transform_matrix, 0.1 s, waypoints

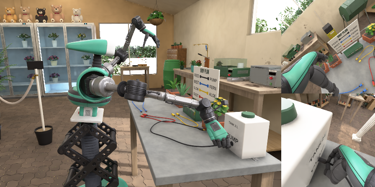R 656 -521 879, 39 15 -91, -1 -99 -17, 0, tips 17 37 106, 19 53 108, 6 45 62, -10 43 56, -22 41 51. L 448 206 1363, 0 0 -100, -100 0 0, 96, tips 15 12 123, 21 -106 124, 4 -106 125, -13 -107 122, -28 -104 102. Base. Camera 149 -1309 1324, 14 97 -21, 99 -14 -2
right matrix: 0.922 -0.009 0.386 0.656 -0.074 -0.985 0.153 -0.521 0.379 -0.170 -0.910 0.879; gripper: 0.000; thumb: 0.017 0.037 0.106; index: 0.019 0.053 0.108; middle: 0.006 0.045 0.062; ring: -0.010 0.043 0.056; little: -0.022 0.041 0.051
left matrix: 0.000 -1.000 0.004 0.448 -1.000 0.000 -0.002 0.206 0.002 -0.004 -1.000 1.363; gripper: 0.096; thumb: 0.015 0.012 0.123; index: 0.021 -0.106 0.124; middle: 0.004 -0.106 0.125; ring: -0.013 -0.107 0.122; little: -0.028 -0.104 0.102
base: 0.000 0.000 0.000

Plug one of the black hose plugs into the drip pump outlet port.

right matrix: 0.923 -0.008 0.384 0.656 -0.072 -0.985 0.154 -0.521 0.377 -0.170 -0.911 0.879; thumb: 0.018 0.040 0.104; index: 0.019 0.054 0.105; middle: 0.006 0.044 0.066; ring: -0.010 0.042 0.059; little: -0.021 0.040 0.056
left matrix: 0.001 -1.000 0.002 0.451 -1.000 -0.001 -0.002 0.206 0.002 -0.002 -1.000 1.362
base: 0.000 0.000 0.001
